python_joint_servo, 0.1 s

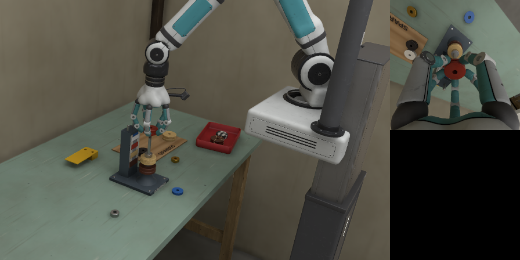R joints -33 27 115 0 38 -43, 458 261 204, 0 0 -100, 24 97 0, 40, tips 0 -29 147, 27 -8 147, 16 23 146, -17 23 146, -27 -9 147. Torso joints 788. Camera -269 1315 789, 43 -80 -41, -85 -52 12
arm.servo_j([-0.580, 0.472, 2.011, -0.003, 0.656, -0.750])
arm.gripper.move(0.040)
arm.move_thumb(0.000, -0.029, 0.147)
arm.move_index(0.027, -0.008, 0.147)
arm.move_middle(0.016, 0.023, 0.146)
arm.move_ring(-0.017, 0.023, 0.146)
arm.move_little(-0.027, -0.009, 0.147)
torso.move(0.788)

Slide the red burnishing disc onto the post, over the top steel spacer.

arm.servo_j([-0.580, 0.480, 2.011, -0.003, 0.648, -0.749])
arm.gripper.move(0.026)
arm.move_thumb(0.000, -0.022, 0.144)
arm.move_index(0.018, -0.006, 0.143)
arm.move_middle(0.011, 0.016, 0.143)
arm.move_ring(-0.011, 0.015, 0.142)
arm.move_little(-0.018, -0.006, 0.143)
